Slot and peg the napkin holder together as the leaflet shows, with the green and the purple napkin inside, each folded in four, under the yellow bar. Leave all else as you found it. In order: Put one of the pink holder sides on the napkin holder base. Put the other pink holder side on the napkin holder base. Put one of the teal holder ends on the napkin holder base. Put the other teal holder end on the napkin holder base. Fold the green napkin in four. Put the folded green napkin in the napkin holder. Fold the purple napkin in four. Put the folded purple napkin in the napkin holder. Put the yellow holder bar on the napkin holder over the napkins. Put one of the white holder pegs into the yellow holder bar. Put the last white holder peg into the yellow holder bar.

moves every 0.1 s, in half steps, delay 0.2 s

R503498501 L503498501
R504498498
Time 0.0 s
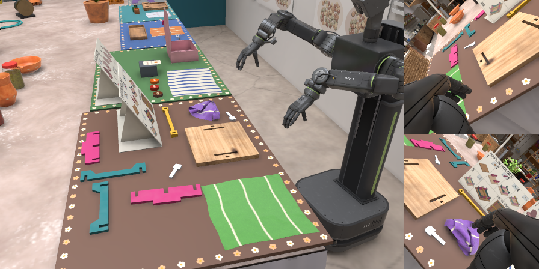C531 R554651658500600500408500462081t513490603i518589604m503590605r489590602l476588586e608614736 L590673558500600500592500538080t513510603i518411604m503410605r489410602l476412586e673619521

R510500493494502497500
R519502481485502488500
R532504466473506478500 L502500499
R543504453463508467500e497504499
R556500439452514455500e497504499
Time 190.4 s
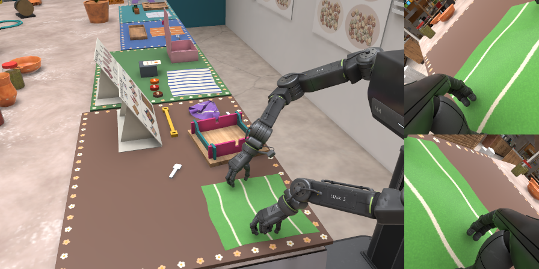C531 R530707505500600500413500451050t512508604i520571606m506571606r492534556l482533550e589645580 L546708444500600500600500499049t513492605i520430605m505430605r492466555l481466549e626639399

hold
Ri500500499m500499500 Lm500500501
hold
L502504499499500498500
R504504503500500500500
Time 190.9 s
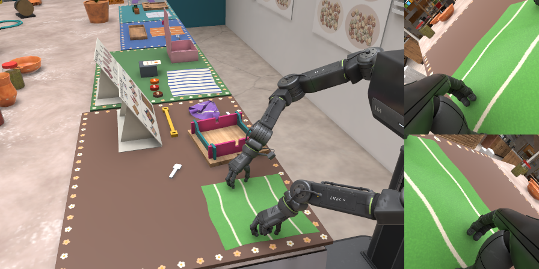C531 R530708505500600500413499451050t512508604i520571605m505571605r492534556l482533550e589645579 L546709444500600500600500499049t512492604i520430605m505430605r492466555l481466549e626640399

hold
Rt500503500i500496500m500497500 Lt500497500i500503500m500503500l501501501
Rt500505500i500494500m500495500 L502506499501498497500t500495500i500505500m500505500
Li500505500
Rt500505500i500495500m500495500 Lt500495500i500505500m500505500
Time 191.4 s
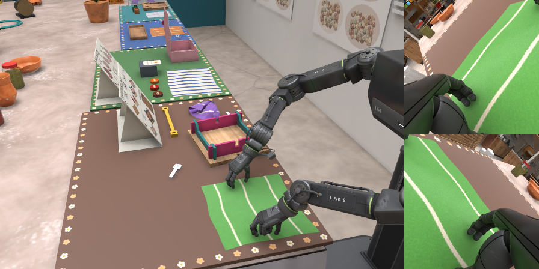C531 R531709505499600500413499451048t512509604i520569605m505570605r492534556l482533550e589646580 L546709444500600500600500499048t512492605i520431605m505430605r492466555l482467550e626640399

Rt500505500i500495500m500495500 Lt500495500i500505500m500505500
L504504500i500505500
Rt500505500i500496500m500495500 Lt500496500i500505500m500505500
Ri500496500m499495500 Lt500496500i500505500m500504500
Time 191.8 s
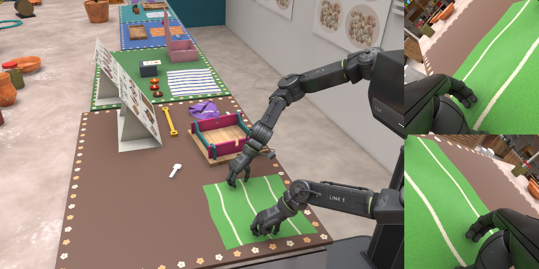C531 R531709505500600500413499450040t512512604i520562605m506566605r492534556l482533550e589645580 L546708444500600500600500500040t512487605i520434605m505435605r492466555l482467550e626640399

Rt501505500 L502506499t500496500i499505500m500504500
Rt501505500i500497500m500495500 Lt500495500i499505500m500504500
Ri500496500m500496500 Lt500495500i499506500m500504500
Rt501505500m500496500 L504506498t500495500m500504500
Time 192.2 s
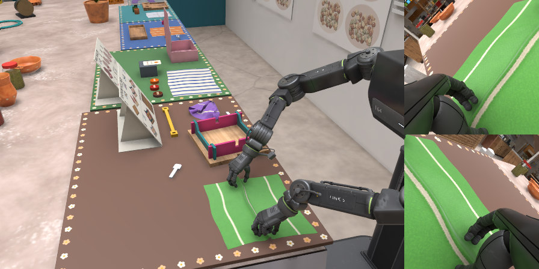C531 R531709505500600500413500450034t512513604i520558605m505562605r492534556l482533550e589645580 L546708444500600500600500500033t512484605i520437605m505440605r492466555l482467550e626640399

R500504500t500505500i500496500m500495500 Lt500495500i500506500m500504501
Rt500505500i500496500 Lt500495500i500501500m500504501
Rt500506500m500495500 Lt500495500m500505500
Rt501506500i500496500m500495500 Lt500495500m500506500
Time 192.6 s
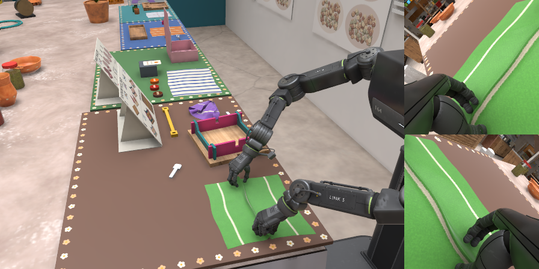C531 R531708505500600500413500450028t512515604i520554605m506557605r492534556l482533550e589645580 L546708444500600500600500500024t512479605i520439606m505444606r492466555l482467550e626640399

Rt501507500i500496500m500495500 Lt500494500m500506500
Rt501507500i500496500m500495500 Lt500494500m500506500
Rt501507500i500496500m500495500 Lt500493500m500506500
R500504500t500508499i500496500m500495500 L502506499t500492499m500506499
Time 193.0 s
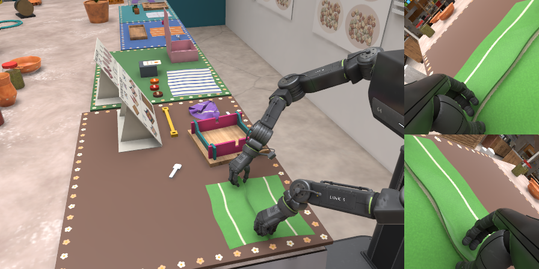C531 R531708505500600500413500451020t512518605i520549605m506551605r492534556l482533550e589645579 L546708444501600500600499500017t512474605i520439606m506450606r492466555l482467550e626640399

Rt500508499i500496500m500495500 Lt500494499m500506500
Rt500508499i500495500m500495500 Lt500497499m500506500
Ri500495500m500495500 Lm500506500
Rt501505500i500495499m500495500 L502504499t501492497i500504499m499503498
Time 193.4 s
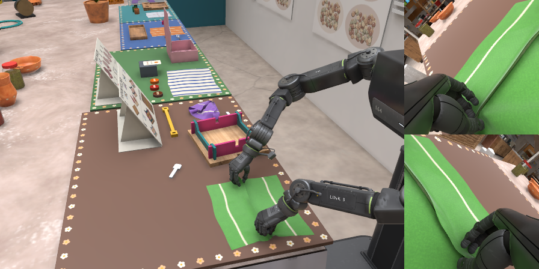C531 R531708505500600500413500450010t512523605i520545605m506546605r492534556l482533550e589645579 L547708444501600500600499500011t512471606i520439606m506456606r492466555l482467550e626640399

Rt500505500i500496499m500495500 Lt502483494i499508498m499505496r500500498l500500498
Lt503475490i499512497m498508494
Rt500504500m499499500 L502504499t502477490m499510494r500500497l501500498
Rt501512497i498495498m499495497r500500499l500500499 L502504499l501500498
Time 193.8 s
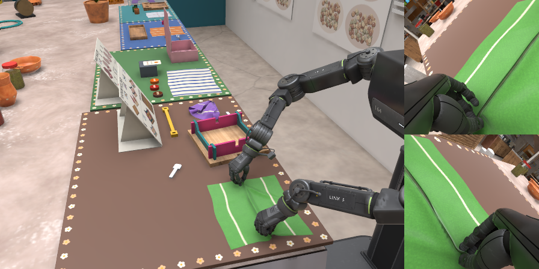C531 R530708505500600500413499450000t512527605i521539605m506541606r492534556l482533550e589645580 L546709444501600500600499500003t513467604i520444604m505458605r492466554l482467549e626640399

Rt502520493i496492497m498490495r500500497l500500498 Lt500486493m502506497r500500498
Rt503526489i495490495m498487493 L502504499i499505499r500500498l500500498
Rl501500498 Lr500500498l500500498
Rr500500498l501500498 L500506500r500500498
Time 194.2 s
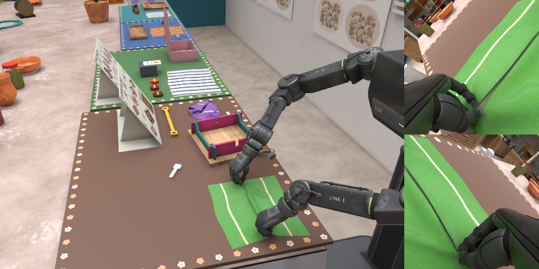C531 R531708505500600500413499450000t512528605i520538604m506541606r492534554l482533549e589645580 L547709444501600500600499500000t515459601i520447604m503463602r492466552l483467547e626640399

Rr500500498 Lm500506497r500500498l500499498
Rr500500498l500500498 Lr500499498
Rr500500498l500500498
Rr500500498 L502506499t498486493i499506498r500499499l500499499
